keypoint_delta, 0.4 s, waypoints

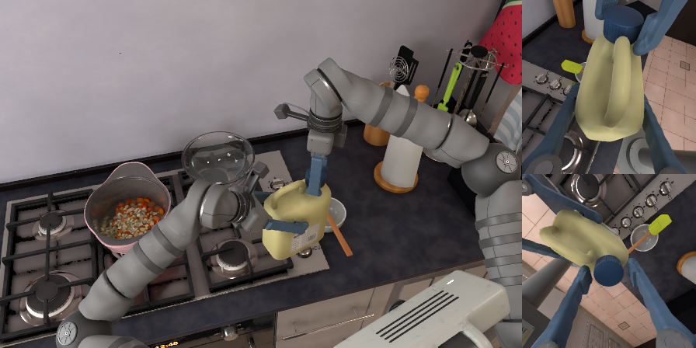R 129 783 717, 0 100 0, 27 0 96, 60. L 66 867 682, 67 62 41, 52 0 -86, 86. Camera 1122, 0 73 68, 100 0 0

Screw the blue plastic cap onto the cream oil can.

R500500502559501508439500495 L500500500497499504502499496
